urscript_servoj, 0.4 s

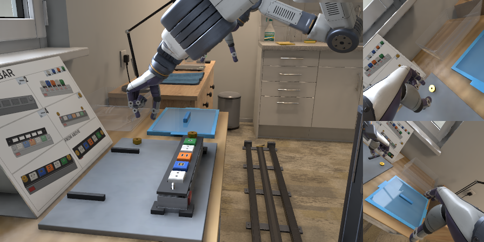R joints -35 23 39 135 46 -75 -8, 309 -410 236, 0 0 -100, 100 0 0, 96, tips 15 -12 123, 21 106 124, 4 106 125, -13 107 122, -28 104 102. L joints 49 6 -88 80 15 -65 70, 507 -104 106, -1 0 -100, -95 30 1, 21, tips 15 -22 124, 15 -72 125, 6 -43 74, -10 -40 66, -21 -39 60. Torso joints 849. Base. Camera 275 823 368, 13 -95 -28, -99 -14 0
servoj([-0.6085, 0.4004, 0.6833, 2.3613, 0.8016, -1.3072, -0.1375]) # right
rq_move(0) # right
set_thumb([0.015, -0.012, 0.123]) # right
set_index([0.021, 0.106, 0.124]) # right
set_middle([0.004, 0.106, 0.125]) # right
set_ring([-0.013, 0.107, 0.122]) # right
set_little([-0.028, 0.104, 0.102]) # right
servoj([0.8482, 0.1112, -1.5382, 1.4028, 0.2616, -1.1284, 1.2201]) # left
rq_move(200) # left
set_thumb([0.015, -0.022, 0.124]) # left
set_index([0.015, -0.072, 0.125]) # left
set_middle([0.006, -0.043, 0.074]) # left
set_ring([-0.010, -0.040, 0.066]) # left
set_little([-0.021, -0.039, 0.060]) # left
set_torso([0.849])
set_base([0.000, 0.000, 0.0000])

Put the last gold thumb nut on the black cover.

servoj([-0.6089, 0.4012, 0.6860, 2.3641, 0.8042, -1.3096, -0.1359]) # right
servoj([0.8381, 0.0450, -1.5381, 1.2174, 0.2529, -1.0156, 1.2116]) # left
set_index([0.015, -0.071, 0.125]) # left
set_ring([-0.010, -0.040, 0.065]) # left
set_torso([0.848])
